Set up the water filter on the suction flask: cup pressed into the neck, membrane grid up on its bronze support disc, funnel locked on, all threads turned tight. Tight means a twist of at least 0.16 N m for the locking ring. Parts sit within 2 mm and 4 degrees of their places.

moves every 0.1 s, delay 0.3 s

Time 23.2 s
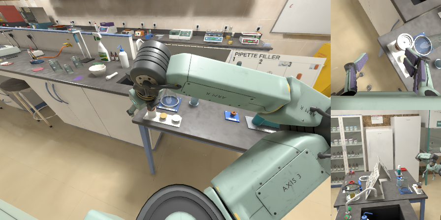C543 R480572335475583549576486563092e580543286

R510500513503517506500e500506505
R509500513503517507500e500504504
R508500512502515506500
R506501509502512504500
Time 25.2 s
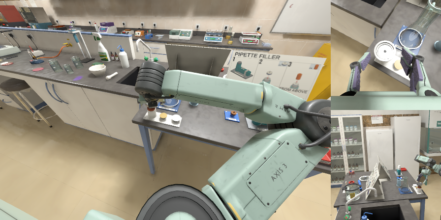C543 R485580353488576564598500519078e579547292

R499506505
hold
hold
R500500500500500500468
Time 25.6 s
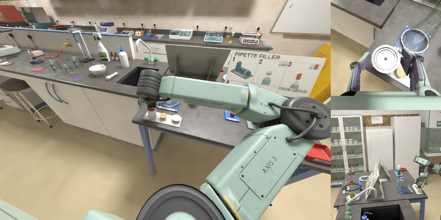C543 R483586359488576564598500519078e577549296

hold
hold
hold
hold
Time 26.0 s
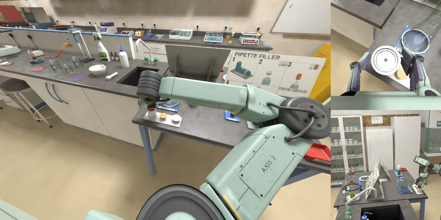C543 R483587360488576564598500519077e577550296

hold
hold
hold
hold
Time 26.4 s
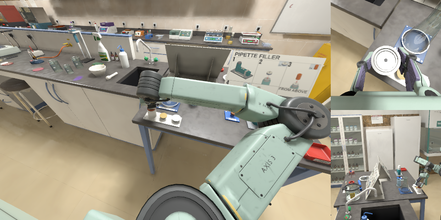C543 R483587360488576564598500519058e577550296

hold
R500490500
R500479500
R500468500
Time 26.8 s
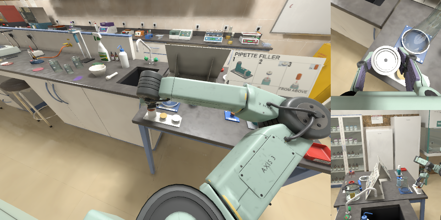C543 R483587360488576564598500519058e577550296

R501461501
R504458505501504500500e493488502
R509459510501508500500e490495510
R512463514500511500500e490492509
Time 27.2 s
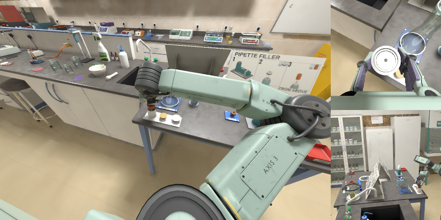C543 R483579360488576564598500519058e576547295

R514468515500512500500e489484503
R511475512501510500500e491484500
R508482508501507500500e493494504
R504491504e495501506
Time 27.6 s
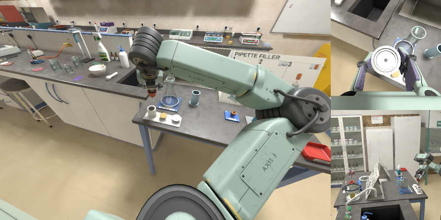C543 R487562363494576565600500510058e573543297

hold
hold
hold
hold
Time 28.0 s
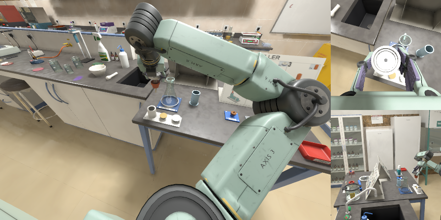C543 R490554367501576566600500499058e570539299

hold
R500500500
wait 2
R506494507
R513486515
R520479524
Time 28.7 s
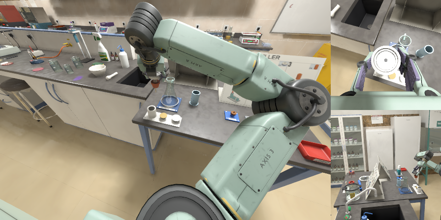C543 R490554367501575566600500499058e570540299

R525476529500501500500
R528480533
R529488534
R524502529
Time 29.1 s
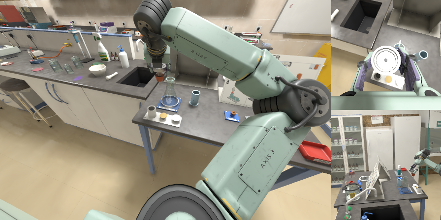C543 R496548375500576565600500499058e570539299

R515514518
R507522508
R503525502e508517501
R501522500e507515501
